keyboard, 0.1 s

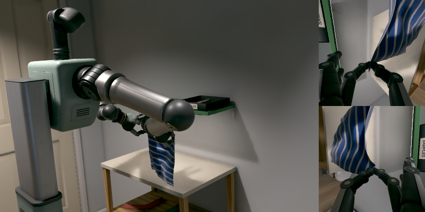R 33 443 1520, 39 54 74, 35 -83 42, 0, tips 0 -6 145, 23 84 143, 0 5 148, -23 77 145. L -103 426 1677, 65 55 52, -42 84 -35, 0, tips 0 5 145, 23 -77 145, 0 -6 148, -23 -77 145. Base. Camera 701, -1 18 98, 100 6 0

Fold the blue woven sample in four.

R> s2 k1 e1 l1 L> a1 f3 s1 q1
